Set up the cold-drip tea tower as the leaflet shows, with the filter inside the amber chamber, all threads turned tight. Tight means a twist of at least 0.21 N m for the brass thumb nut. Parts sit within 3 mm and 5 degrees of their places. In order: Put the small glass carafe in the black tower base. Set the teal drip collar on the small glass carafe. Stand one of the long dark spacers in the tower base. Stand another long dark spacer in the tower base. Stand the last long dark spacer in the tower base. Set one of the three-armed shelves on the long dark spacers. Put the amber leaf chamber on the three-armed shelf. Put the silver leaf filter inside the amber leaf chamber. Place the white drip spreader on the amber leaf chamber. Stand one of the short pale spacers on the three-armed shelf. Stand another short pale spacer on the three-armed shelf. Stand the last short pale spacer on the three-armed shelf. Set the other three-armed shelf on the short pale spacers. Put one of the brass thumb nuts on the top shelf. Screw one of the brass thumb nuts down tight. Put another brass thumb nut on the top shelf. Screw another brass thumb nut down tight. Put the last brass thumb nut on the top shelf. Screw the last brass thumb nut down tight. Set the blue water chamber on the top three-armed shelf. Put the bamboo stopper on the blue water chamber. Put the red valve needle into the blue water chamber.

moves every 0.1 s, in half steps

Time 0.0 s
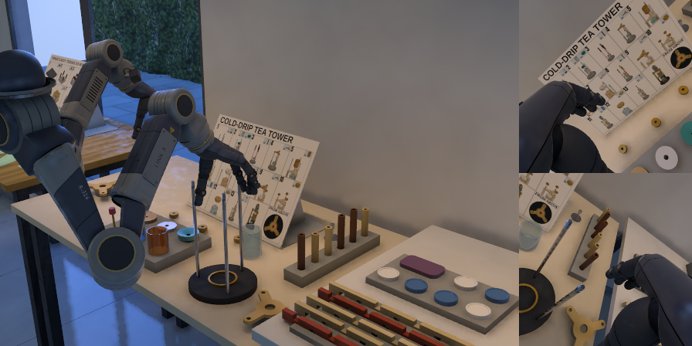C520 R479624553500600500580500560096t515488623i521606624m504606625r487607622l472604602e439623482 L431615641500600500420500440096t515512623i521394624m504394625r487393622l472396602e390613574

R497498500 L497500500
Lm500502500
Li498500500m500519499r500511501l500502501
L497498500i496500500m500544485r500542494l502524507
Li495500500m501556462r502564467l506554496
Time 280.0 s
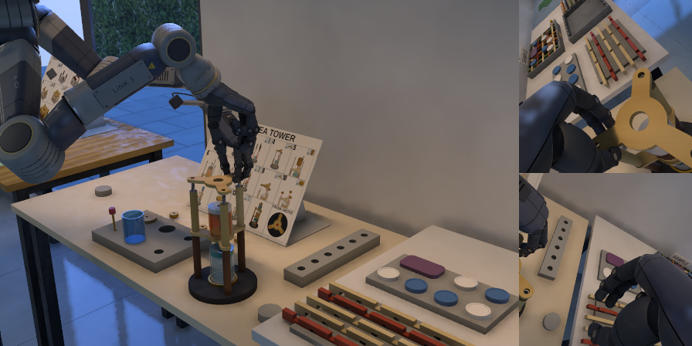C520 R485594541499600500587501549025t515527624i524567626m507567626r490540566l479539560e402580500 L483625585499600496430502572018t515469624i523436625m506436625r490457556l478458551e402582650

L497506500
L497506500
L497504500
L496502502502500501500
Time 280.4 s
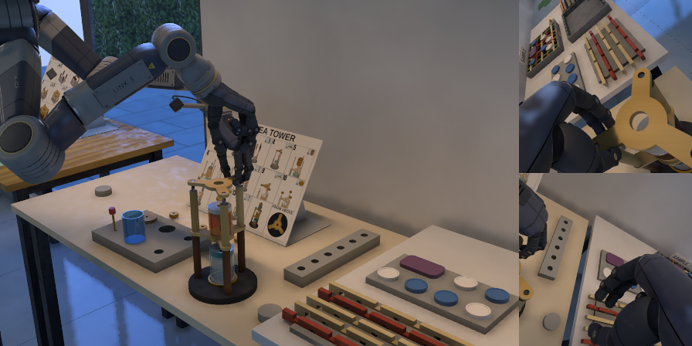C520 R485594541499600500587501549025t515527624i524567626m507567626r490540566l479539560e402580500 L483627585499600496430502572018t515469624i523436625m506436625r490457556l478458551e402582649

hold
hold
L497502500
L497508500
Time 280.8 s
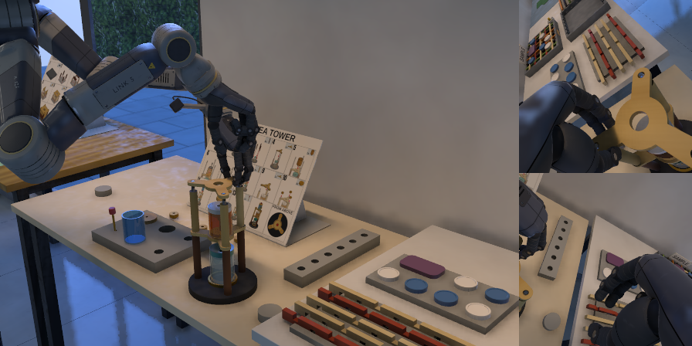C520 R485594541499600500587501549025t515527624i524567626m507567626r490540566l479539560e402580500 L483627585499600497430501572018t515469624i523436625m506436625r490457556l478458551e402582649

L497510500
L497510500
L497510500
L496510502498500499500
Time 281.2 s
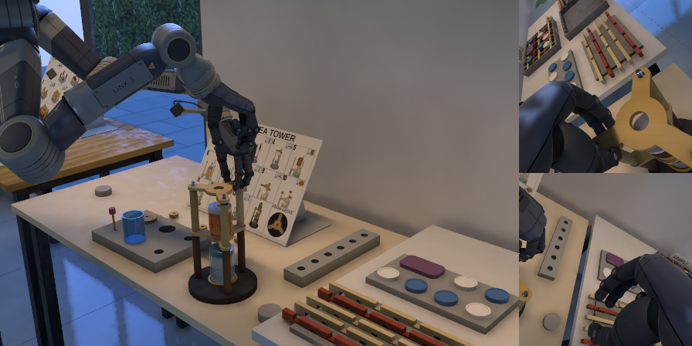C520 R485594541499600500587501549025t515527624i524567626m507567626r490540566l479539560e402580500 L483630585499600497430501572018t515469624i523436625m506436625r490457556l478458551e402582649

hold
hold
hold
L497498500
Rt500496500i500504500m500504500 Lt502480493i499512496m500509496
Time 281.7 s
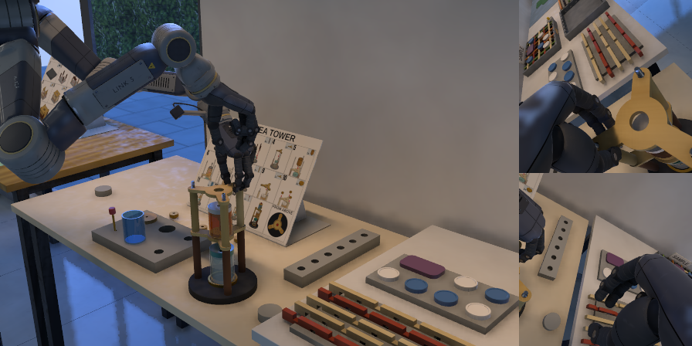C520 R485594541499600500587501549025t515527624i524567626m507567626r490540566l479539560e402580500 L483631585499600496430502572018t515469624i523436625m506436625r490457556l478458551e401583649

Rt500490500i500510500m500510500 Lt500493498i500504499m500503499
Lt500501500i500499500m500499500
Lt500502500i499498500m500498500
Lt500503500i499497500m500497500
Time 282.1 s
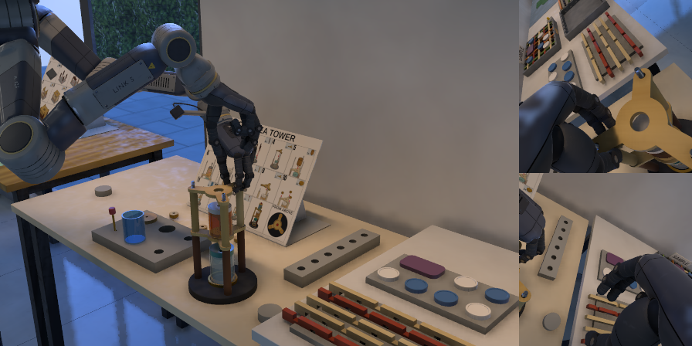C520 R485594541499600500587501549044t515517624i524577626m507577626r490540566l479539560e402580500 L483631585499600496430502572023t515472624i523434625m506434625r490457556l478458551e401583649

Lt500503500i500496500m500496500
Lt500505500i501495500m500495500r500502504l500501504
Li501497500m500498500r500501503l500501503
Lt500502500m500499500r500502507l501502506
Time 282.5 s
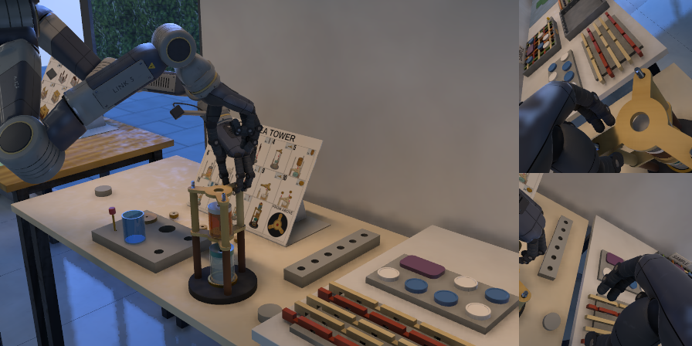C520 R485594541499600500587501549045t515517624i524577626m507577626r490540566l479539560e402580500 L483631585499600496430502572032t515477624i524430625m506430625r490458559l478459554e401583649

Lr500500504l500500503
Lr500500504l500500503
Lr500500502l500500502
L496492502r500500502
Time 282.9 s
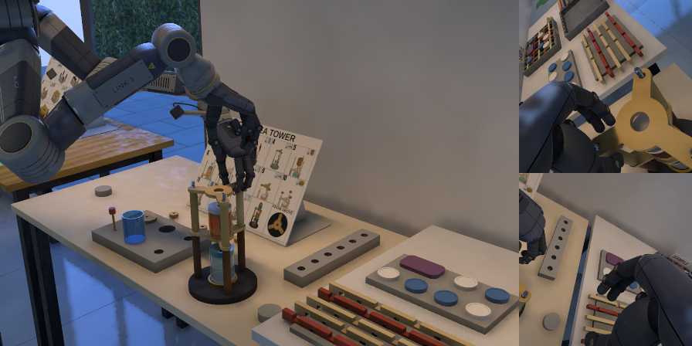C520 R485594541499600500587501549045t515517624i524577626m507577626r490540566l479539560e402580500 L483631585499600496430502572032t515477624i524430625m506430625r490459564l478460558e401583649

L495470504500498500500
L494442508499496502500r500500501l500500501
L486422527498494503500r500501501
R497500505 L475416549494490505500
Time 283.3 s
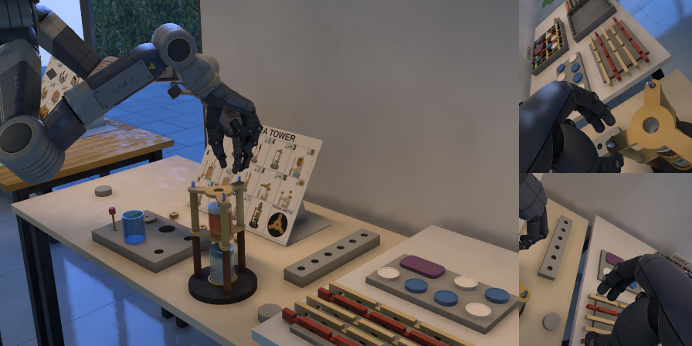C520 R485594541499600500587501549045t515517624i524577626m507577626r490540566l479539560e402580500 L481618589498600495428502569032t515476624i524430625m506430625r490459565l478460559e402583652

R496508527 L463432572491486509500r500501501l501501501
R494520553500498500500 L455454591491484509500e471528555
R494532574 L451470600490484510500
R492540587501496498500 L447476602490484510500
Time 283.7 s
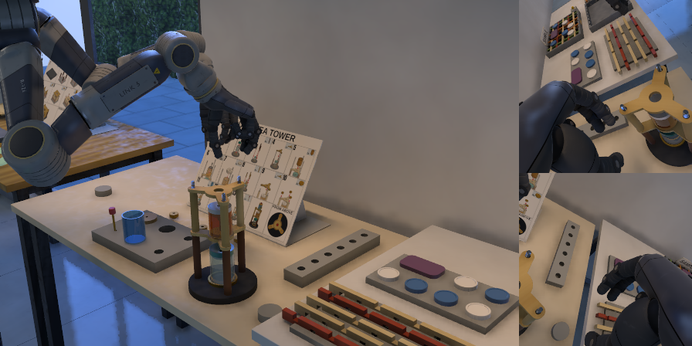C520 R485600554499600500587501550045t515517624i524577626m507577626r490540566l479539560e404583503 L472608608493599487420502560032t515476624i524430625m506430625r490460566l479461560e394589663

R491544592 L447478602490484510500
R493546593498496499500e521520532 L448478600490484510500
R493546593e524514532 L450478602489482509500
R493546593500496500500e523516536 L448480603489482509500
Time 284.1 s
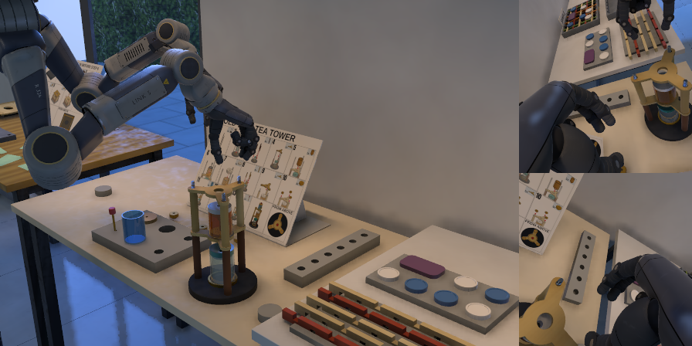C520 R484610574500600499585501553045t515517624i524577626m507577626r490540566l479539560e408588511 L461603629490597478412502548032t515476624i524430625m506430625r490460566l479461560e383596671

R491544595501496498500e524518542 L448480603489484509500
R491544595501496498500e526516543 L447478602489484509500
R491546595e527514544 L447478602487484508500
R493546593501496498500 L447480602488484506500
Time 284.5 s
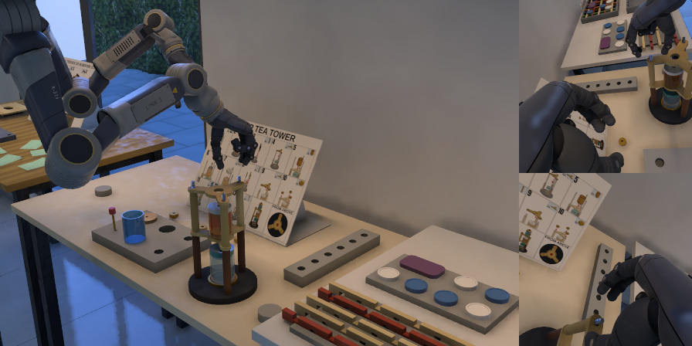C520 R482621595500600500584500555045t515517624i524577626m507577626r490540566l479539560e413591520 L450598651488594468407501537032t515476624i524430625m506430625r490460566l479461560e374600675

R493546593 L448480600488486506500
R493544593500496500500 L450480597491488506500
R493544593500496500500 L456482586492490504500
R494546591501496498500e533496553 L463486569493492503500
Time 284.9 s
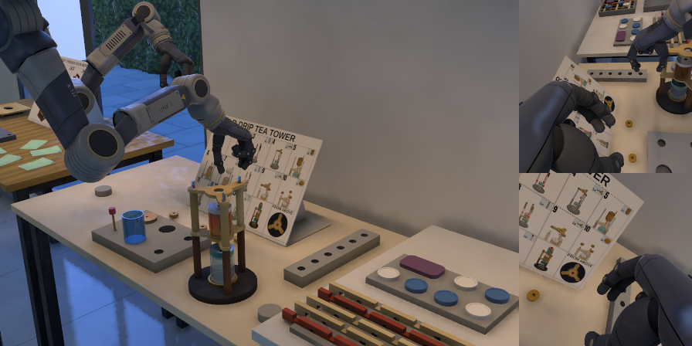C520 R481631615499600499582501558045t515517624i524577626m507577626r490540566l479539560e420593531 L440594670489591460404501528032t515476624i524430625m506430625r490460566l479461560e369600679

R493552589e531496554 L478492538496496502500
R494558581501496498500 L492496511
R495572563
R499586543501498498500
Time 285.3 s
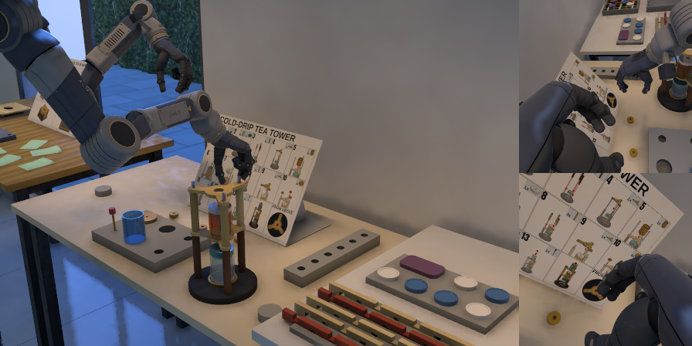C520 R480646631499600499580501560045t515517624i524577626m507577626r490540566l479539560e425593543 L438594674489590459404500527032t515476624i524430625m506430625r490460566l479461560e369600680

R498596523
R497600508e491508526
R498600499
R500594497 L498500499
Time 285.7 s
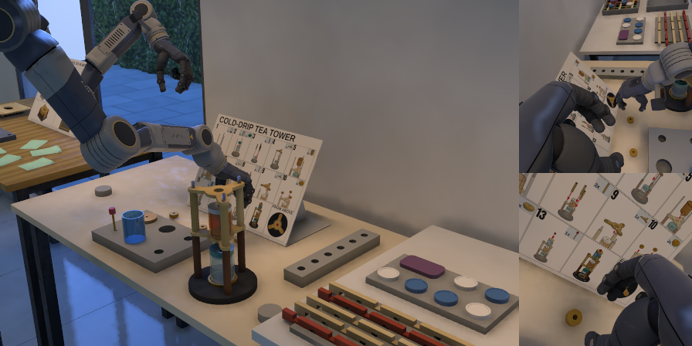C520 R480668634500600499580501560045t515517624i524577626m507577626r490540566l479539560e423595550 L438594674489591459404500527032t515476624i524430625m506430625r490460566l479461560e369600680

R501580496
R501560496
R500532497
R500510497
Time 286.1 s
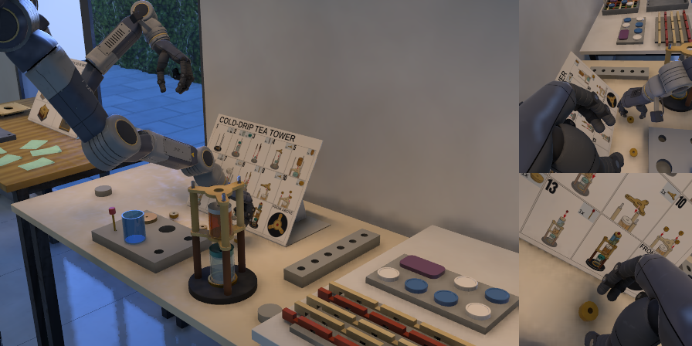C520 R480679634500600500580500560045t515517624i524577626m507577626r490540566l479539560e423596556 L439594674489590459404500527032t515476624i524430625m506430625r490460566l479461560e368600680

hold
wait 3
L500500497
R500498497
hold
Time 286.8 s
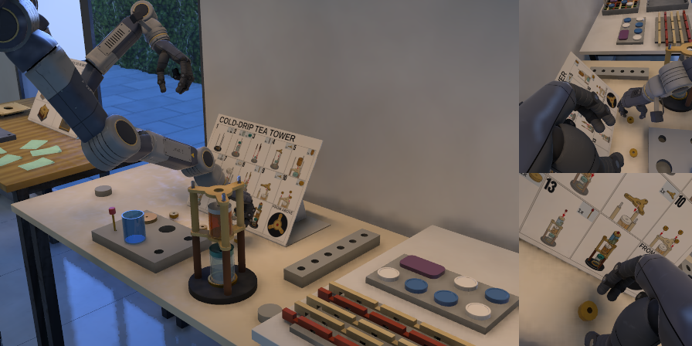C520 R480679634500600500580500560045t515517624i524577626m507577626r490540566l479539560e422596556 L439594674489591459404500527032t515476624i524430625m506430625r490460566l479461560e368600680

L498498496
hold
hold
R504514505 L498500499
R509528509
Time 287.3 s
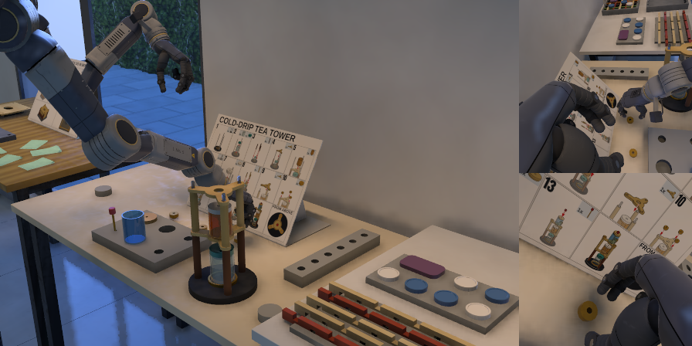C520 R481680634500600500580500560045t515517624i524577626m507577626r490540566l479539560e423595557 L439594673489591459404500527032t515476624i524430625m506430625r490460566l479461560e368600680

R509532509
R507532505
R502528501
R498520499
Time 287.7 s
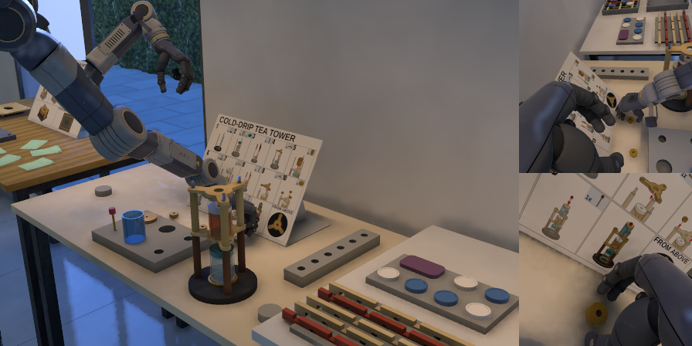C520 R482687635500600500580500560045t515517624i524577626m507577626r490540566l479539560e424593565 L439594673489591459404500527032t515476624i524430625m506430625r490460566l479461560e368600680

R497510498
hold
hold
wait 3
R495498497
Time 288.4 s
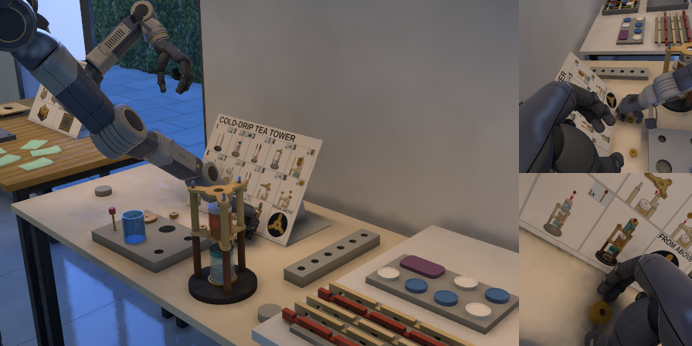C520 R482689635500600500580500560045t515517624i524577626m507577626r490540566l479539560e424593567 L439594673489590459404500527032t515476624i524430625m506430625r490460566l479461560e368600680

hold
R497498498
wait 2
Rt500509500i500491500m500491500
Rt500513500i500487500m500487500
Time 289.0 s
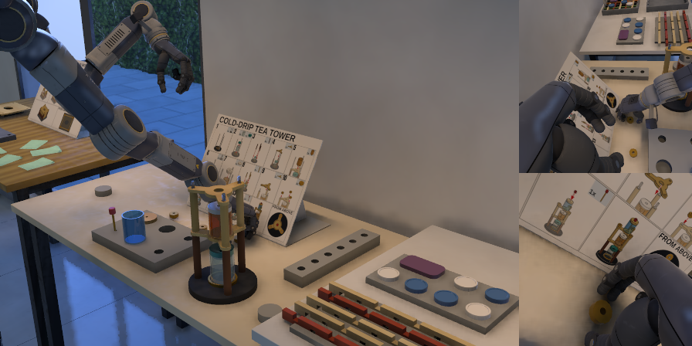C520 R482689635500600500580500560042t515518625i524575626m507576626r490540566l479539560e424593566 L439594673489590459404500527032t515476624i524430625m506430625r490460566l479461560e368600680

Rt500513500i500487500m500487500
Rt500511500i500488500m500488500
Rt500501500i500496500m500497500
Rt501505498i499497498m500498498r500500499l500500499
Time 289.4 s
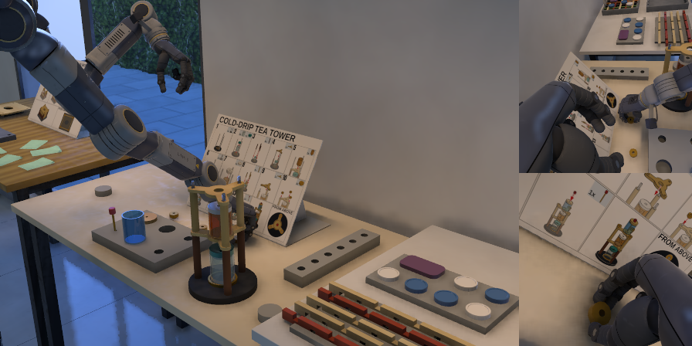C520 R482689635500600500580500560021t515527625i525563627m507563627r490540566l479539560e424593566 L439594673489591459404500527032t515476624i524430625m506430625r490460566l479461560e368600680

Rt501511496i498496498m499496497r500500497l500500498
Rt502516495i498494498m499494497l501500497
Ri499493498r500500497
Ri499491497m500493497r500500497l501501497
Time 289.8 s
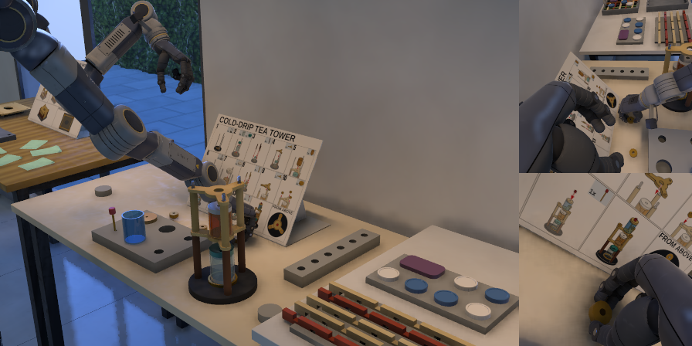C520 R482689635500600500580500560020t515529624i524564626m506564625r490540563l479539557e424593566 L439594673489590459404500527032t515476624i524430625m506430625r490460566l479461560e368600680

Rr500500497
Rr500500497l500500498
Rr500500497l500500498
R498484499
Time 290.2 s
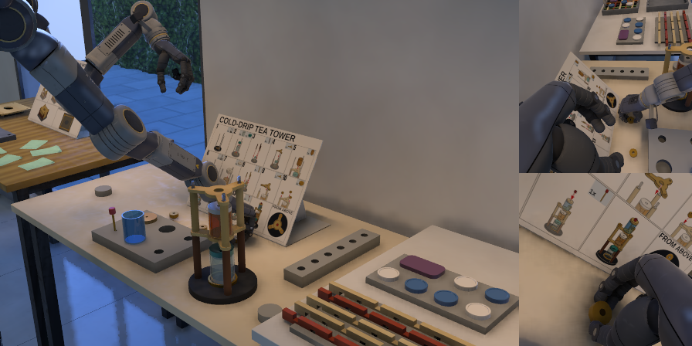C520 R482689635500600500580500560019t515529624i524564625m506563625r490540560l479539554e424593566 L439594673489591459404500527032t515476624i524430625m506430625r490460566l479461560e368600680

R498458499t501514496r500501497l500501498
R497430498e507502446
R497408498e509498443
R497398498r499501499l500501499
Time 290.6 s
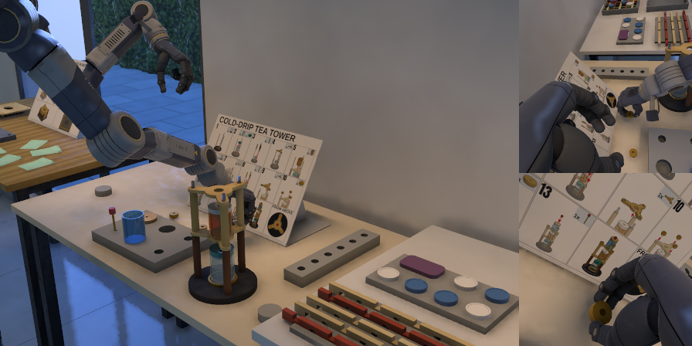C520 R482675635500600500580500560019t515529624i524564625m506563625r490541557l479540552e425594556 L439594673489590459404500527032t515476624i524430625m506430625r490460566l479461560e369600680

R498396499
R498394499
R498394499m500494498r500501499l500501499e519482477
R498394499e524478480
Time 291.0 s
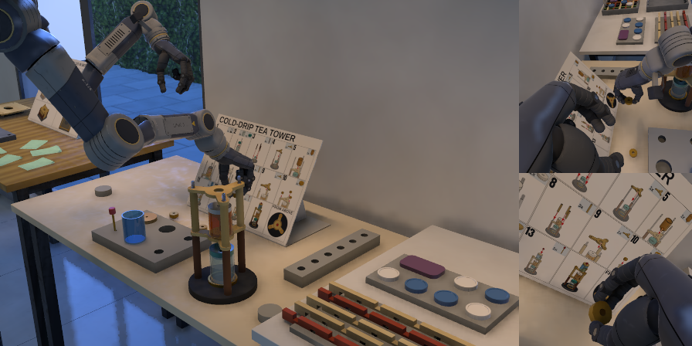C520 R482653635500600500580500560019t515529624i524564625m506563625r490542557l478541551e426593548 L439594673489590459404500527032t515476624i524430625m506430625r490460566l479461560e369600680

R500394497e526476487
R499396487e523478482
R498402469e517480473
R498420444500498500500
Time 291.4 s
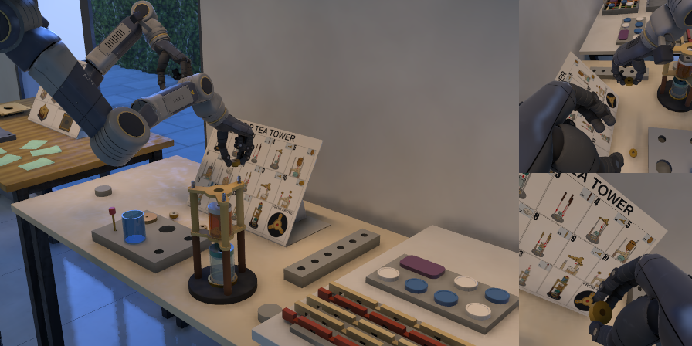C520 R482631632501600500580500560019t515529624i524564625m506563625r490542556l478542551e430589543 L439594673489590459404500527032t515476624i524430625m506430625r490460566l479461560e369600680

R498444420
R495466403
R495480396e459508434
R497486394499498502500e456504434
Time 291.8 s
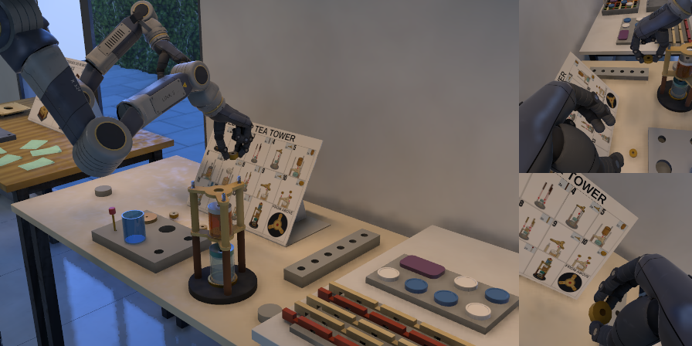C520 R482622612501600500580499560019t515529624i524564625m506563625r490542556l478542551e423590529 L439594673489590459404500527032t515476624i524430625m506430625r490460566l479461560e369600680

R498488396e451504441
R498488396e450504447
R497488394e450500450
R497488394e450498452
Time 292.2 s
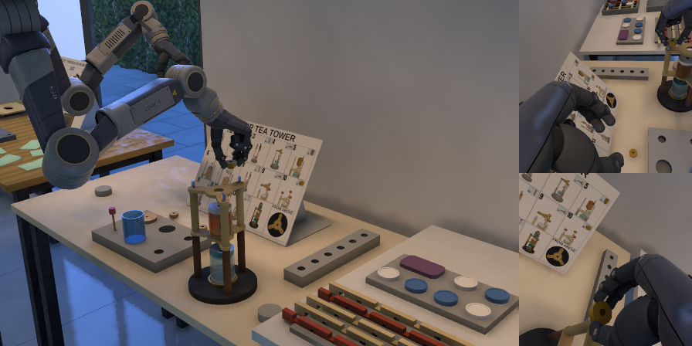C520 R481619589501600500579499561019t515529624i524564625m506563625r490542556l478542551e411591517 L439594673489590459404500527032t515476624i524430625m506430625r490460566l479461560e369600680

R495488396e453494459
R497492404499498502500
R499498416
R498508434
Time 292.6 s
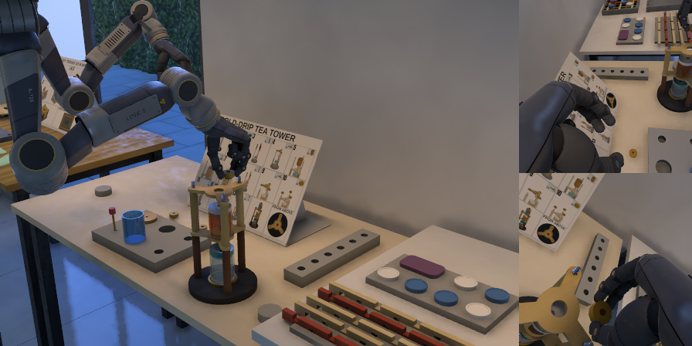C520 R481618569500600500579500562019t515529624i524564625m506563625r490542556l478542551e401591510 L439594673489591459404500527032t515476624i524430625m506430625r490460566l479461560e369600680

R497518456500500500500
R497520476
hold
hold
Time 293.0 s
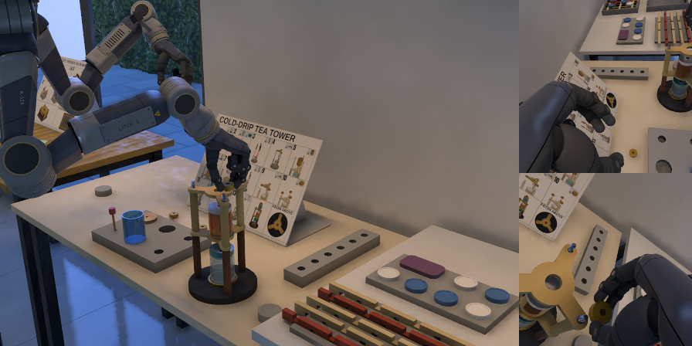C520 R481621562500600500579500562019t515529624i524564625m506563625r490542556l478542551e396592509 L439594673489591459404500527032t515476624i524430625m506430625r490460566l479461560e369600680

hold
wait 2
R499498502
hold
hold
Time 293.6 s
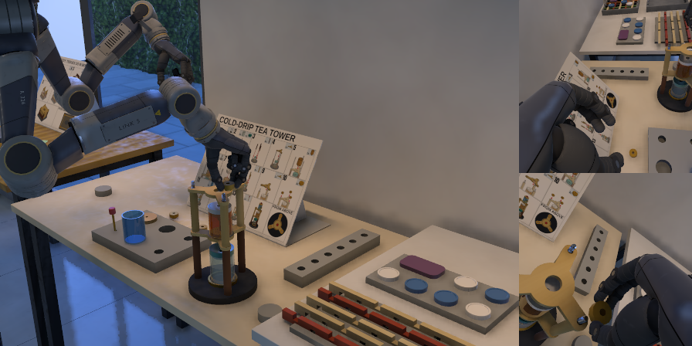C520 R481621562500600500579500562019t515529624i524564625m506563625r490542556l478542551e397592509 L439594673489591459404500527032t515476624i524430625m506430625r490460566l479461560e369600680

hold
R494498501
R492500501
R487500501
R487500501
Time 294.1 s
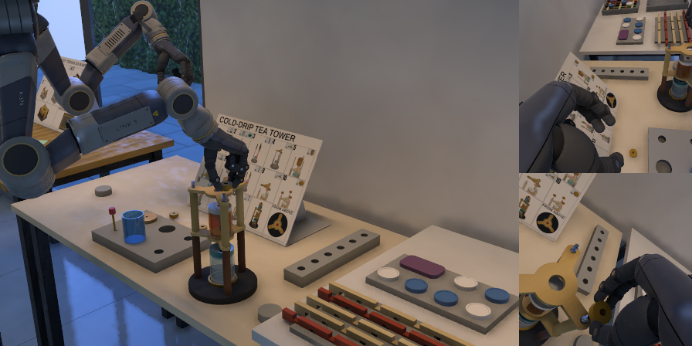C520 R480621563500600500579500562019t515529624i524564625m506563625r490542556l478542551e395592509 L439594673489591459404500527032t515476624i524430625m506430625r490460566l479461560e369600680

R489502502
R492506501
R494508501
R496508499
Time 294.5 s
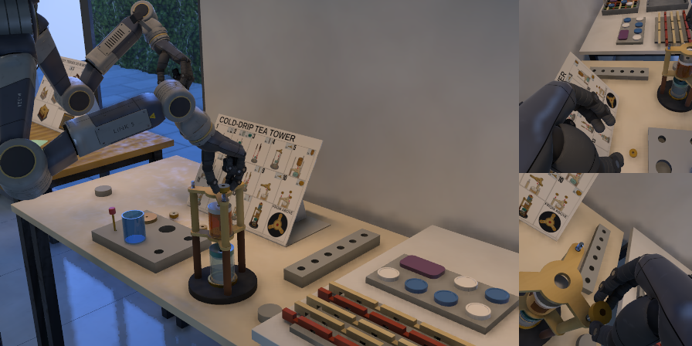C520 R479623563500600500579500562019t515529624i524564625m506563625r490542556l478542551e394593510 L439594673489591459404500527032t515476624i524430625m506430625r490460566l479461560e369600680

R497508500
R497510500e502498497
R497510500e502498497
R498508499
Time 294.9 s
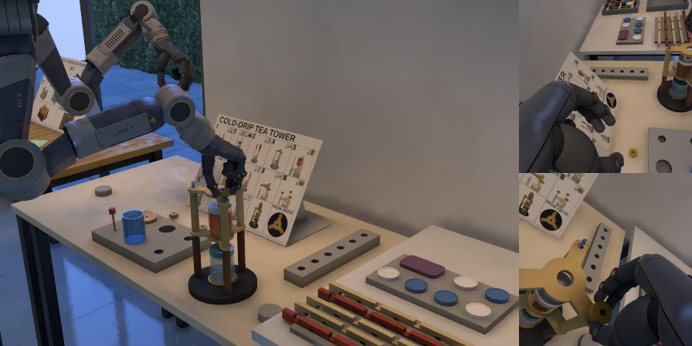C520 R479625563500600500579500562019t515529624i524564625m506563625r490542556l478542551e393593510 L439594673489591459404500527032t515476624i524430625m506430625r490460566l479461560e369600680

R498506499
hold
hold
hold
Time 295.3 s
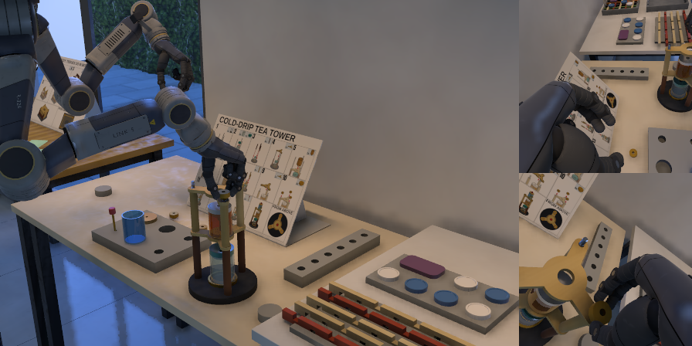C520 R479626563500600500579500562020t515529624i524564625m506564625r490542556l478542551e393594510 L439594673489591459404500527032t515476624i524430625m506430625r490460566l479461560e369600680

R497498500500508500500
R497498500500522500500
R497500500500554500500
R497498500499588502500
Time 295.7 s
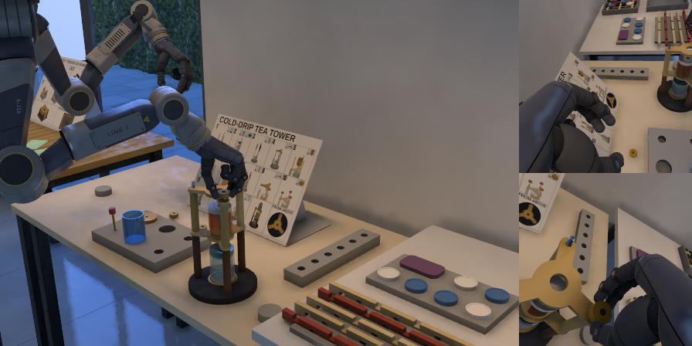C520 R479626563500600500593500536019t514529624i524564625m506564625r490542556l478542551e390597515 L439594673489591459404500527032t515476624i524430625m506430625r490460566l479461560e369600680

R498498499500604500500
R498498499498606499500
R497498498497606500500e546510550
R498500496497608500500
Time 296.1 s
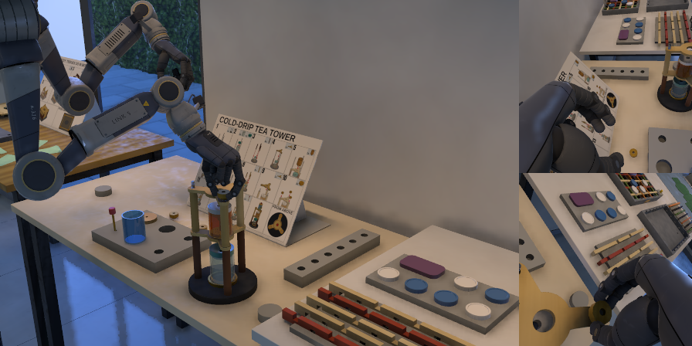C520 R479626563499600500591501459019t514529624i524564625m506563625r490542556l478542551e393604530 L439594673489591459404500527032t515476624i524430625m506430625r490460566l479461560e369600680

R498498496498608499500e591484528
R498498496498600499500
R500498497500562500500
R498496499500522500500
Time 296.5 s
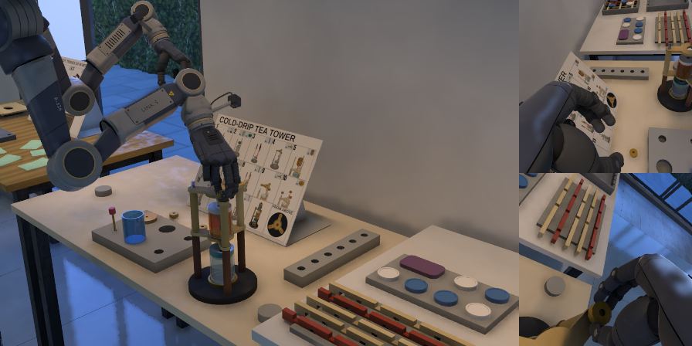C520 R479626563500600500553500415019t514529624i524563625m506563625r490542556l478542551e408601536 L439594673489591459404500527032t515476624i524430625m506430625r490460566l479461560e369600680

hold
R498498496500500500500t504515496r500501500
Rt503511497i499494498m500496498
R497496498500494500500t500504499i500498499m500499499
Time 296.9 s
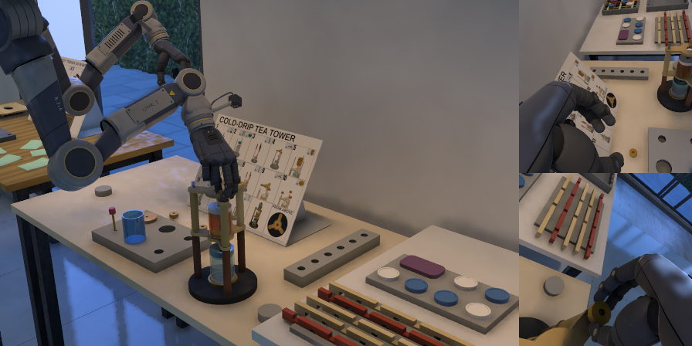C520 R479626562500600500553500415020t515528624i524563625m506563625r490543556l478542551e409601536 L439594673489591459404500527032t515476624i524430625m506430625r490460566l479461560e369600680

R498496499500482500500t499499500i500501500m500501500r500499500
R500496497500448500500t499498500i500502500m500503500e461508475
R498498499502414501500t499497500i500503500m500504500
R496498499502398501500t499497500i500504500m500504500e418514471
